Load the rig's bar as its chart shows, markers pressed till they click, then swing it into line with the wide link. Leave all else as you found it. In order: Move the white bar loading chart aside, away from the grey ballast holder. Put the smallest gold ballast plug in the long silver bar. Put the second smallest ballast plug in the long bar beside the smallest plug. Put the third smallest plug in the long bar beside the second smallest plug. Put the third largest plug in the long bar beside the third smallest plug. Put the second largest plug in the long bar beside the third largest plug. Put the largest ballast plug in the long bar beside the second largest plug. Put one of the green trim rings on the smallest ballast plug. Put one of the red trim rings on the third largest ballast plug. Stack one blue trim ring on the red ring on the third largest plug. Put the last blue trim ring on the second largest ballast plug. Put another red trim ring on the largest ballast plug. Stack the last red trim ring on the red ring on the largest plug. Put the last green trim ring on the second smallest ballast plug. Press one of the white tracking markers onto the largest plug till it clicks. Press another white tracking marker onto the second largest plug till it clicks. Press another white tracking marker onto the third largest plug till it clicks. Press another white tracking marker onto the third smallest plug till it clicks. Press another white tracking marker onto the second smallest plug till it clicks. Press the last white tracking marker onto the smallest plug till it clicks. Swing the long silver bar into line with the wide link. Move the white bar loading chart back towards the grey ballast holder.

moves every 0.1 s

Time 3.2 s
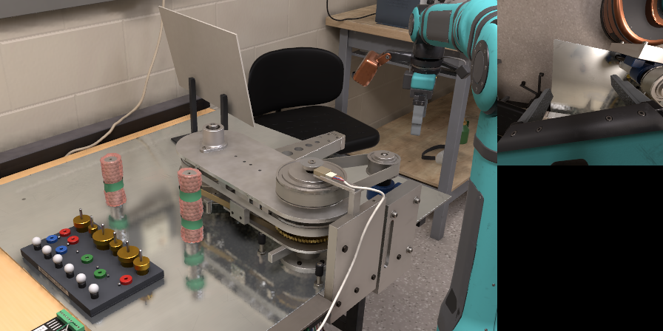C526 R595633566500600500466500406110

R501499499
B499498502
B496491507
B491482515
R501499500 B487473522
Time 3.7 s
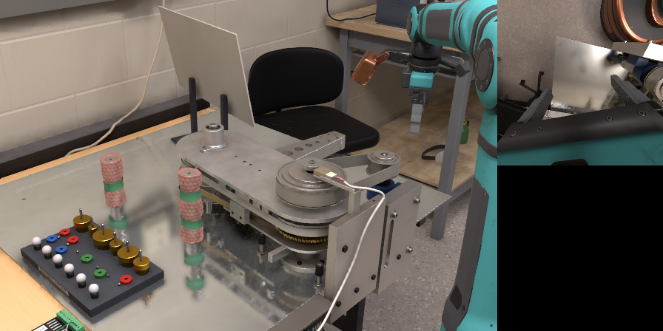C526 R595633570500600500469500405110

B483465529
B480457535
B477450540
B475445545
B473441548
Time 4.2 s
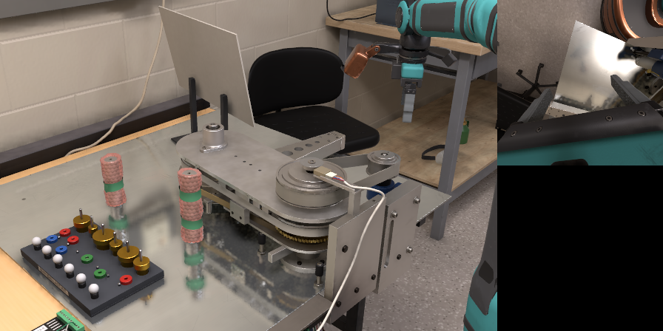C526 R592633588500600500483500402110

B472438551
B471436552
B471436552
B472437551
B473439550
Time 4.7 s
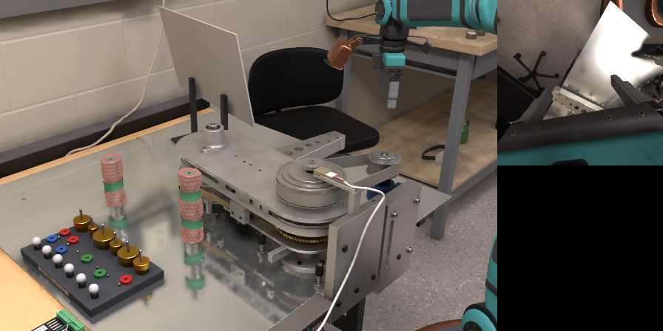C526 R584633611500600500502500400110

B474443546
B476449542
B479456537
B483463531
B486470524
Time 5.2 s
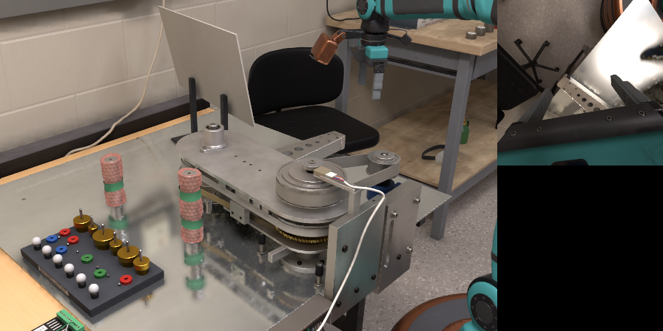C526 R577633625500600500514500401110

B490479517
B494489510
hold
hold
hold
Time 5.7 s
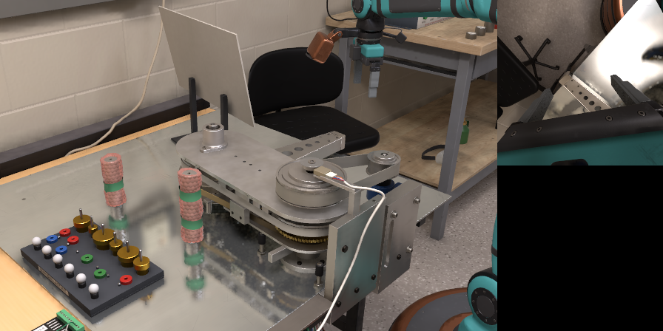C526 R574633629500600500518500402110

hold
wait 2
R500498499500500501500
R498496499500501502500
R493490498499503506500
R487483496499504510500
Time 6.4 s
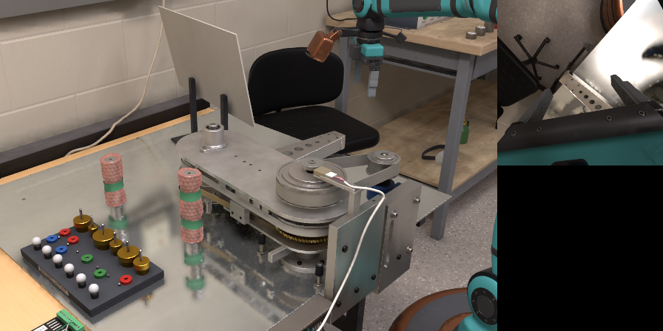C526 R573633629498600500517500401110

R481475495498506515500
R477471494498508519500
R475468494498509521500
R473466494499509522500
R473465494499509522500
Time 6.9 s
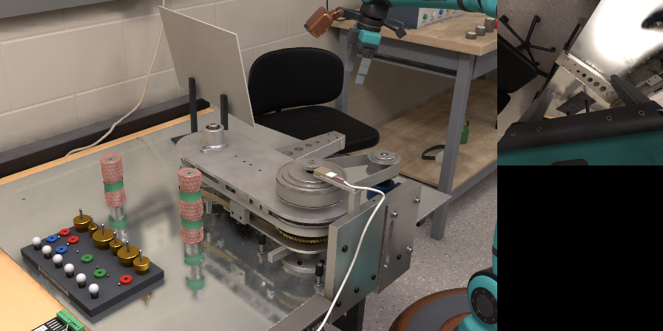C526 R564622627475597498507500400110

R473465494500509522500
R473465494500509522500
R475467495501508521500
R480472496501507518500
R485478497501505514500
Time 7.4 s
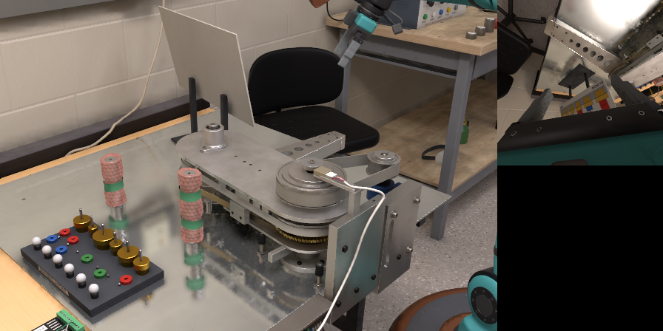C526 R555611625452587502496500400110

R491485498
R495492499500502505500
R498496499
hold
hold
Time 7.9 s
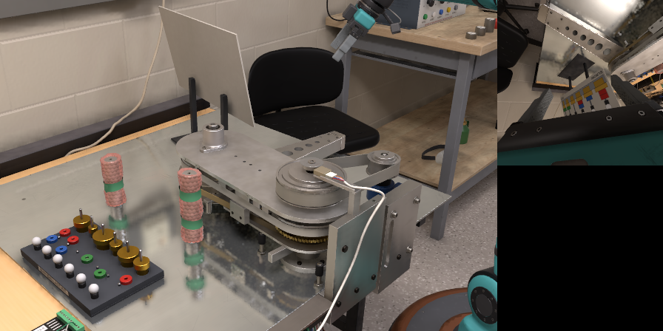C526 R551607625443582504492500400110

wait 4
R502497499
hold
hold
R502498498
hold
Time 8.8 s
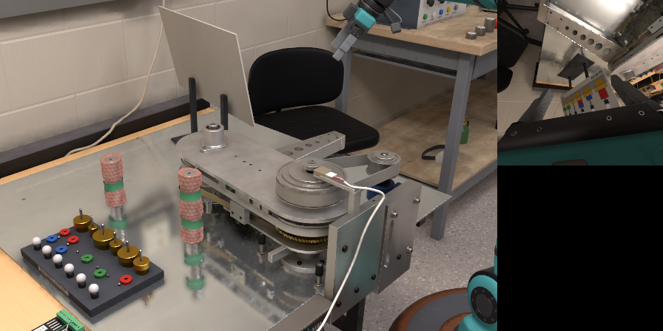C526 R552606624443582504492500400110

hold
R499498500501500500460
R495496501501502500460
R482490502502506499460
R468483504502510499480
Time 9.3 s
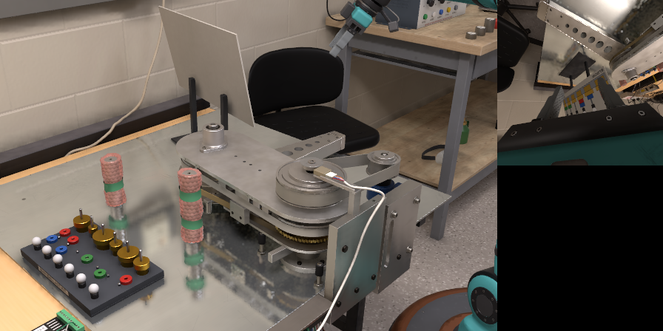C526 R549605625444582507489501401060

R452476505503515498500
R442471507504518498500
R435468508505520497500
R433466508505521497500
R432466508505521497500
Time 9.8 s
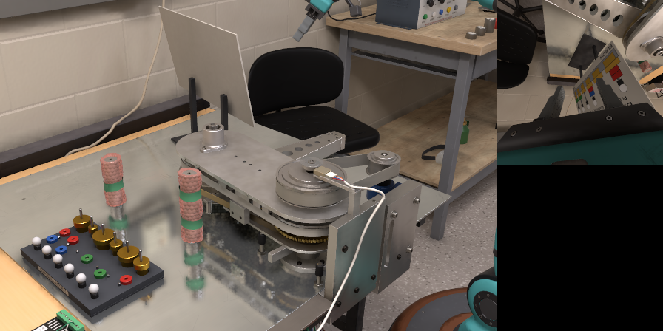C526 R526594628452584524465506406060

R432467508505521497500
R431468507505521497500
R431470507504521497500
R430474507504521497500
R429478507504521497500
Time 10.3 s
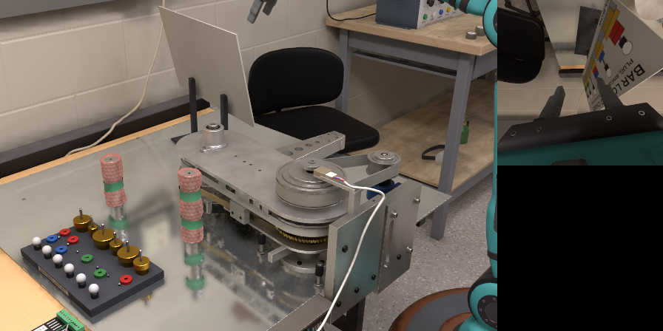C526 R499583631465585540441513420060

R428483507503521496500
R428488507503521496500
R430494507503521495500
R434500506503520496500
R445503504502515497500
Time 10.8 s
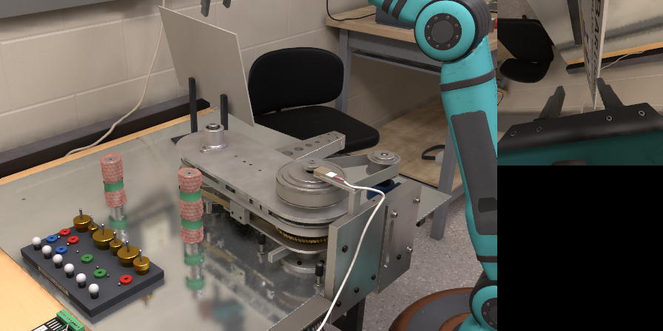C526 R474580633481585549424519438060

R458505503
R474504502
R487502501
hold
hold
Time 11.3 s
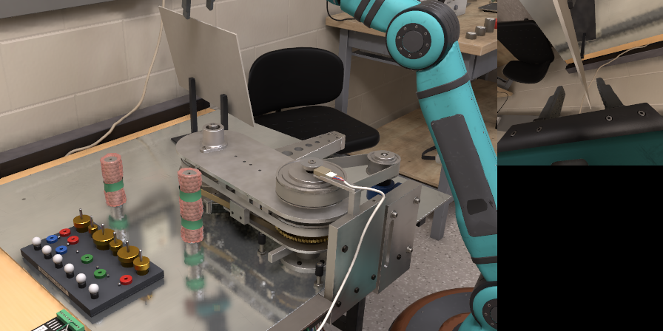C526 R462582634486585551420521444060

R500499499
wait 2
R500501500
R499504502
R497514508
R495523514
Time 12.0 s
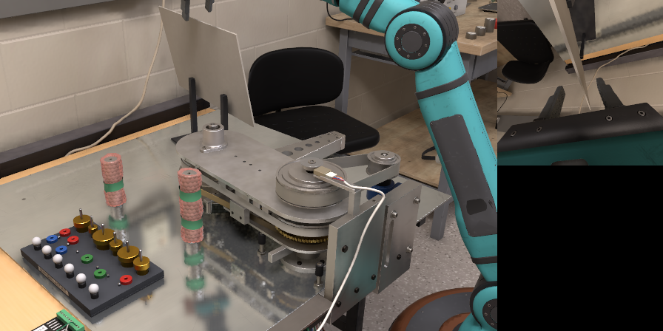C526 R461584635486585551420521444060

R495527516
R496525516
R498519512
R499514508
R500508505
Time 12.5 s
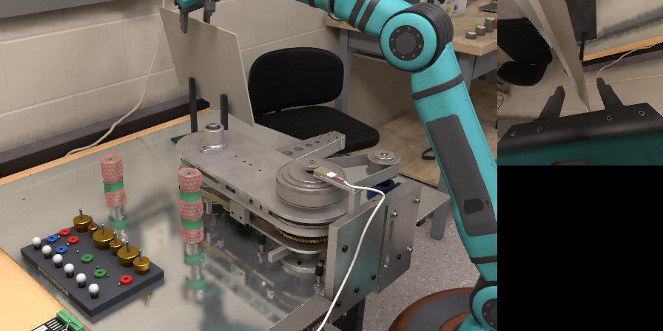C526 R459593640486585551420521444060

hold
hold
hold
R501499499500500500460
R501499499500500500460
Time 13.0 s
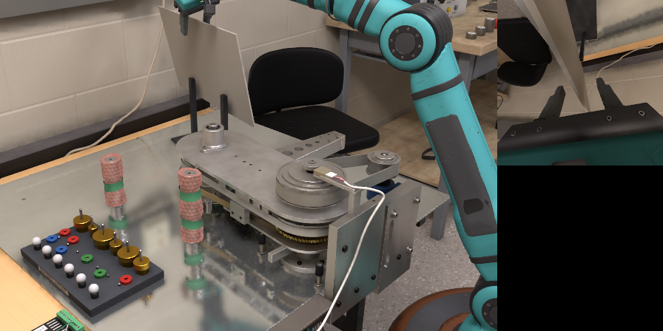C526 R459595641486585551420521444060

R501498499500500500460
R501498499500500500472
hold
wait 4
R501497499
R501495499
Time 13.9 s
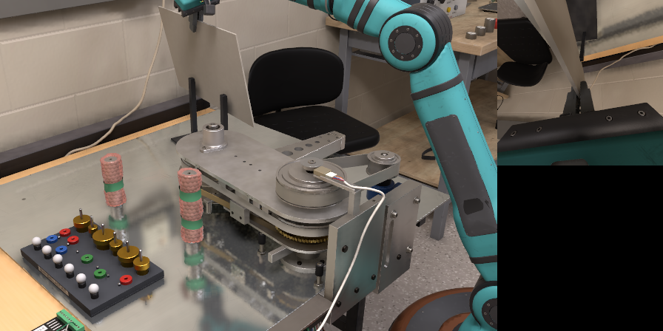C526 R459595641486585551420521444004

R501491499
R501486501500499500500
R502481504500498500500
R504480515501493500500
R506484527503488500500
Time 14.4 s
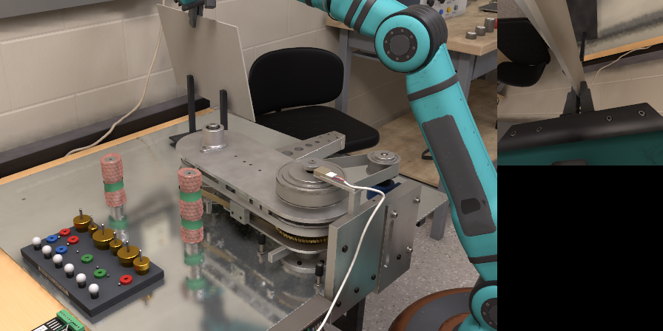C526 R459591644484586549422519441004

R507486537503483500500
R508490541502481499500
R508491542501480499500
R507494545502480500500
R508493545503480501500
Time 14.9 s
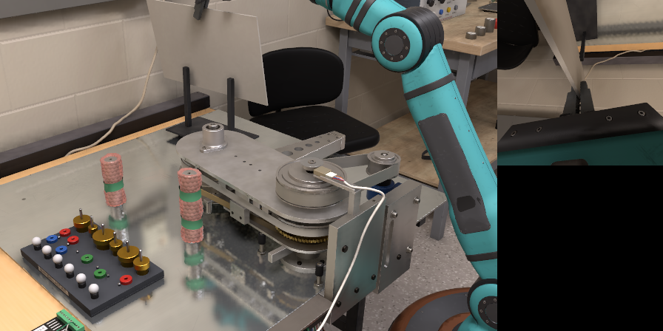C526 R460590660470585544441519422004

R510493543502480499500
R509495544502480498500
R508496546503480500500
R508494545503480501500
R511493543501480500500
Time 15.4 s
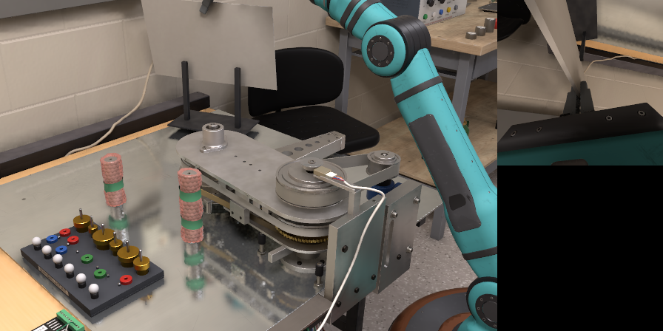C526 R463590677459585533466519408004

R509497541501482499500
R506500538503484501500
R505503526503489502500
R507506512
R505509503
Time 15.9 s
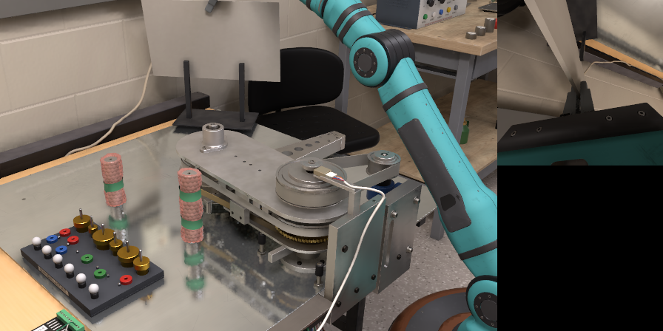C526 R464593689455586525483519403004

R501507501
R501501500
R502500500
hold
hold
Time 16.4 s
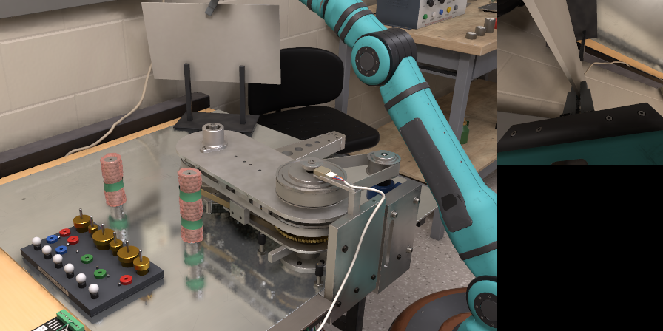C526 R464594689454585525483519403004

hold
R502495499500500500500
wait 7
R502494498
R502495498
hold
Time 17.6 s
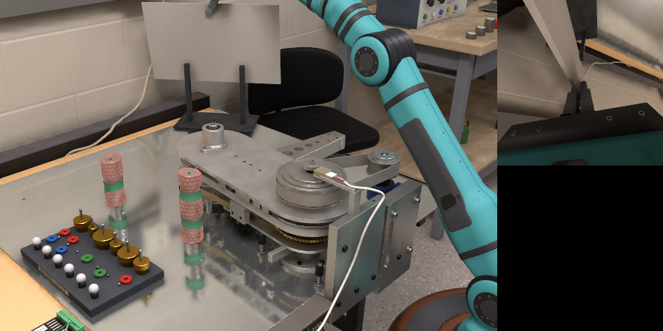C526 R464594689454585525483519403004

hold
hold
R502498499500500500540
R502498499500500500540
R502498499500500500540
R501501500500500500533
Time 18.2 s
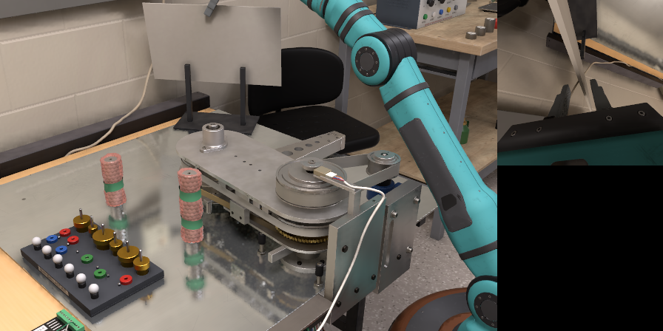C526 R465593689454585525483519403045

hold
hold
hold
R501499499501500500500
R502499499502500500500
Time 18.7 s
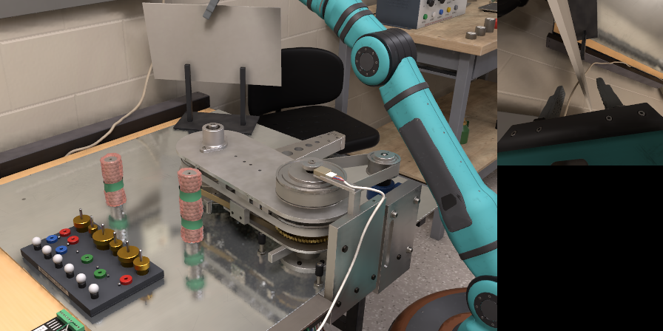C526 R464594689454585525483519403060

R508488496
R515474491
R522465484500503499500
R524463478498508497500
R521474472497514496500
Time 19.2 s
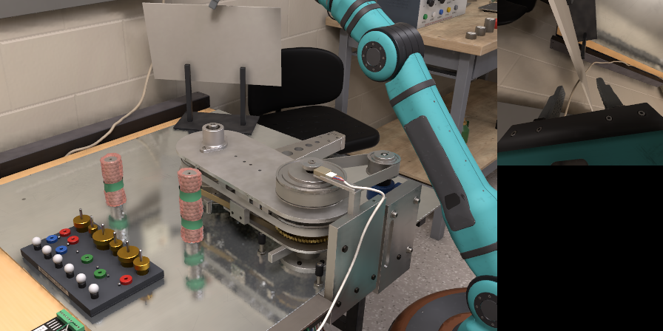C526 R470584684456586527479520404060

R516489467495519494500
R511502464494522493500
R509509461494524493500
R508512461493525493500
R508513460493524494500
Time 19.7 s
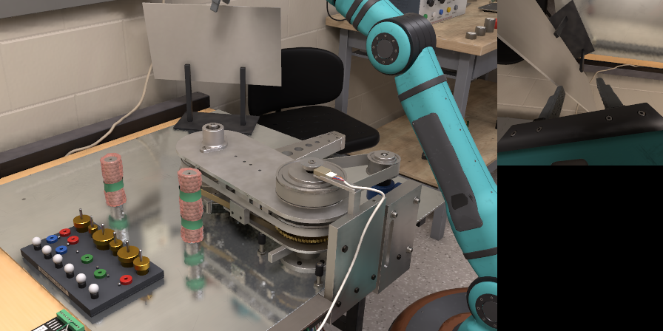C526 R474586671473591531453515413060

R507513460492524494500
R507513460492524494500
R507514461492524495500
R507515461491524496500
R507518461491524496500
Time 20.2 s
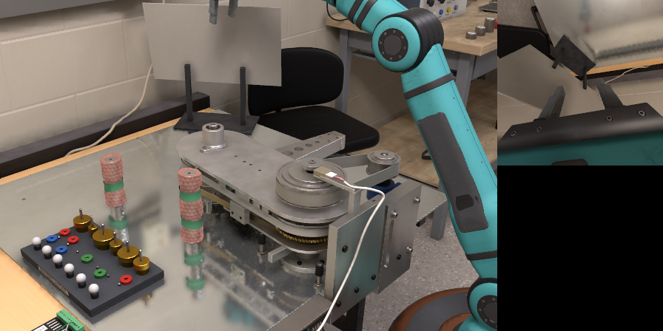C526 R477592656488596526428510431060

R507519462491524497500
R506520462490523497500
R507522464490523498500
R507524465490523498500
R507524465490523499500
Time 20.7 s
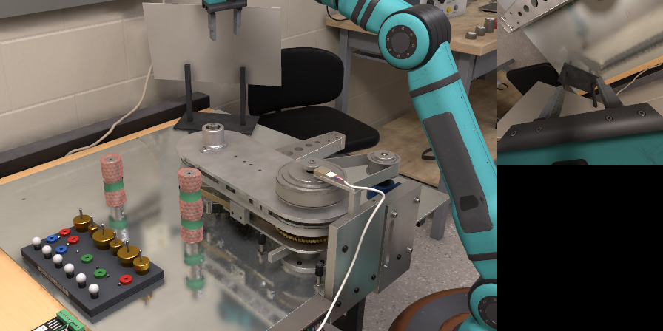C526 R479601644498599517412506453060

R506525466490523500500
R506527468490523501500
R506527470490523501500
R506526471491522501500
R505525474493517501500
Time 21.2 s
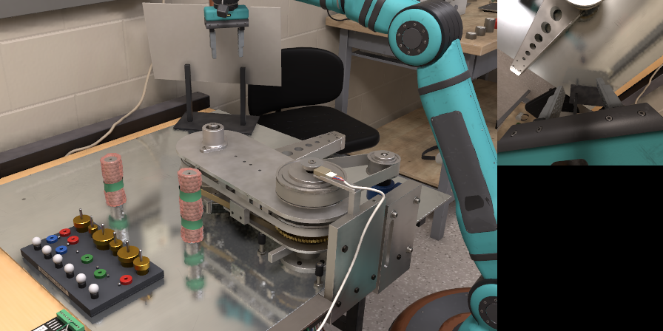C526 R481611632501600504402501482060

R505523478495510501500
R504516484
R503509490
R502504495
hold
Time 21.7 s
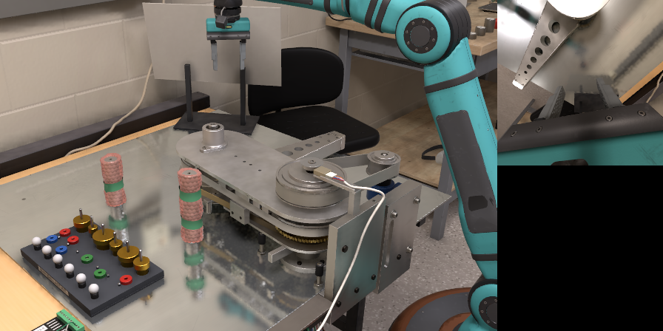C526 R482618626500600500400500491060

hold
hold
hold
B502503501
B507511502
B514520503
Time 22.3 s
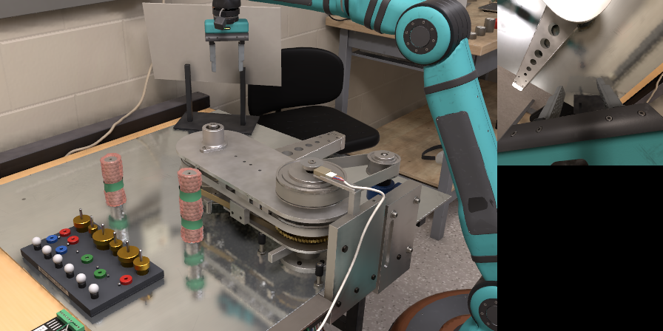C526 R481618624500600499400500490060

R500498497 B521529505
B526536506
B530543507
B533549508
B536553510
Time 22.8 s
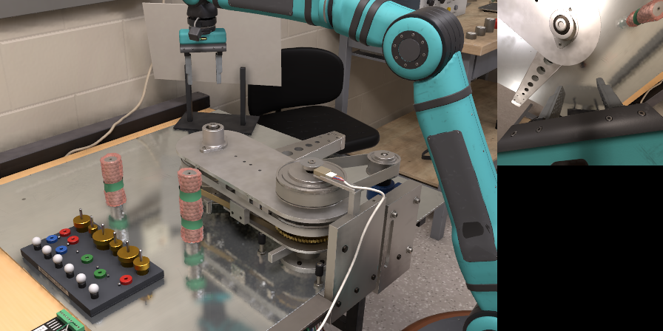C526 R466618593500600500401500488060

B539556510
B540557510
B539556510
B537554510
B535551509
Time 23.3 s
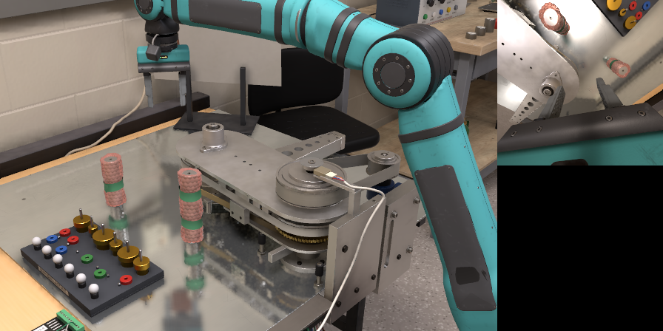C526 R449618554500600500401500484060

B531546508
B527539507
B522531506
B517523504
B510515502
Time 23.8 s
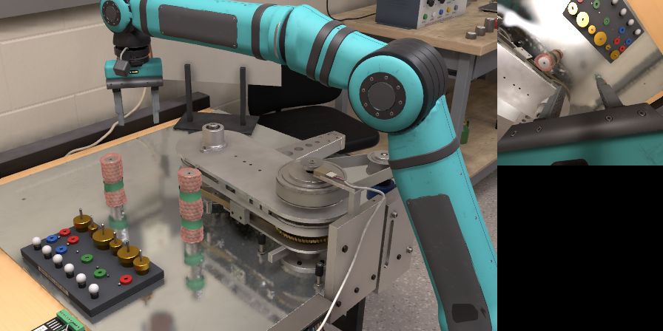C526 R439618530500600500402500482060

hold
hold
hold
hold
hold
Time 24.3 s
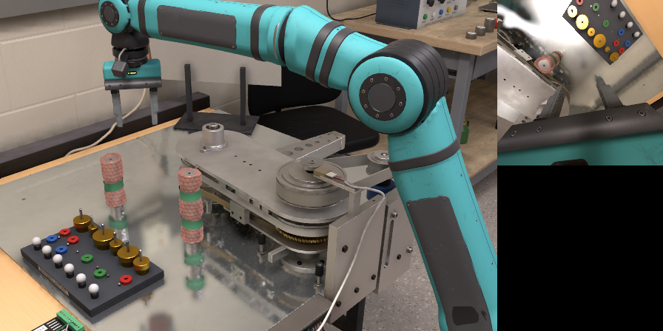C526 R439618530500600500402500482060

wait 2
R500500499
R498503498500501500500
R493510496500505500500
R488516494500510500460
R483522493500515500500
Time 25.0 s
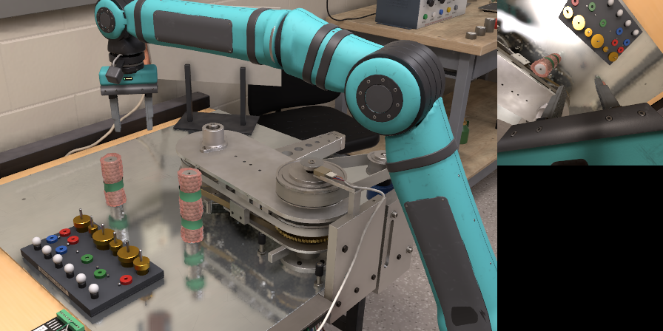C526 R436622529500600500401500488043

R480525492500520500500
R479527491500523500500
R479528491500524500500
R479529491500525500500
R478530491500525500500
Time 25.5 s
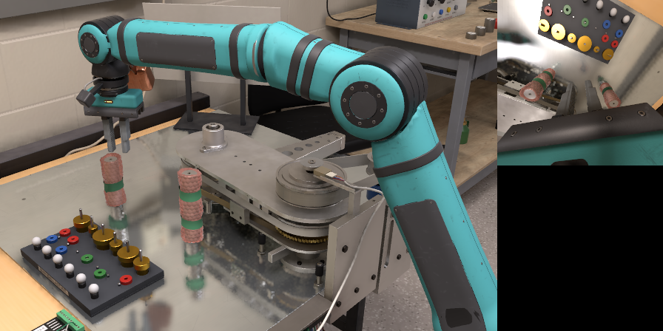C526 R428633525500600500402501519020

R479529491500525500500
R479528491500524501500
R479529491500524501500
R479530491500524500500
R479530491500525500500
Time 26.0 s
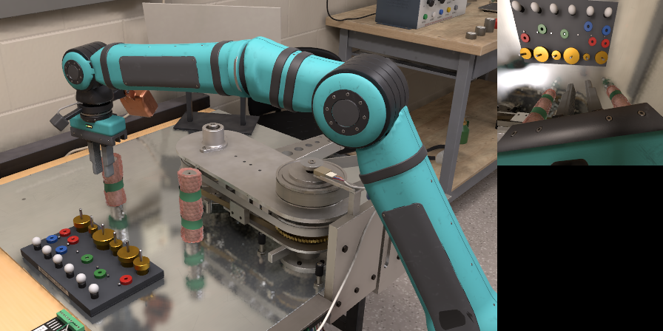C526 R420644522500600499412500547020

R480530492500525500500
R481529492500524500500
R483529493500522500500
R486525494500517500500
R490522495500512500500
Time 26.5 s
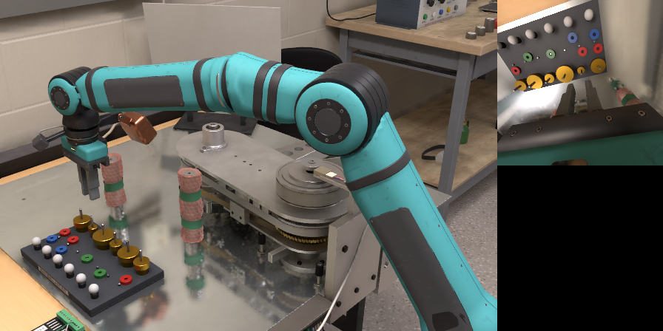C526 R412657519500600499432501573020

R494515497
R498509498
hold
hold
hold
hold
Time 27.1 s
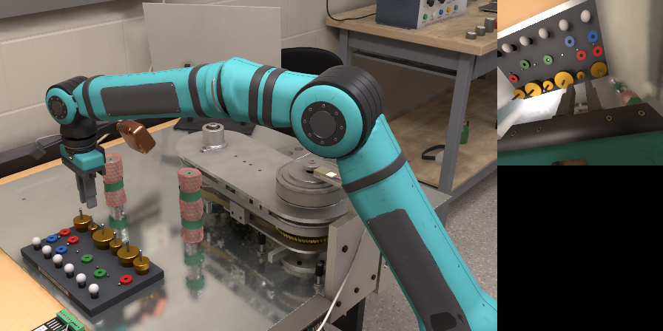C526 R411660519500600499434501576020

hold
R501501500
R501505500
R501516500
R501525500
R501530500
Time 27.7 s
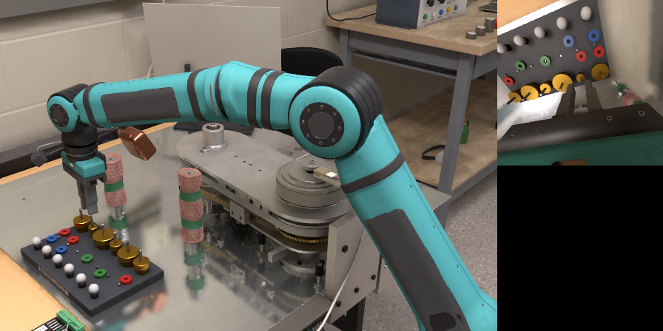C526 R411666519500600499434501575020

R501528501
R502522500
R501515500
R501508499
R501504499
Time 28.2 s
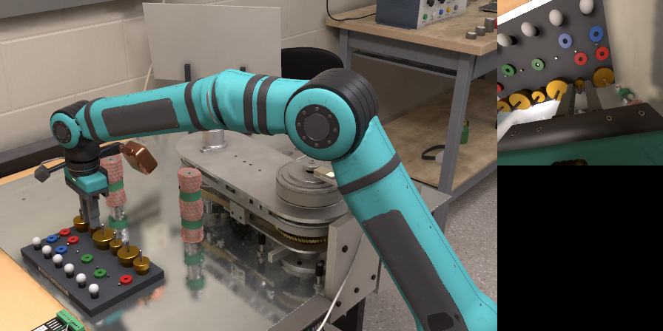C526 R411673519500600499434501575020

hold
hold
hold
R501498500501500500480
hold
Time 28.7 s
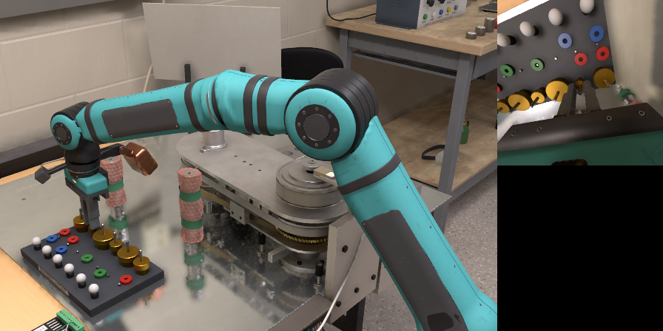C526 R411674519500600499434501575017

hold
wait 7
R501495499
R501490499
R501476499
R501460500
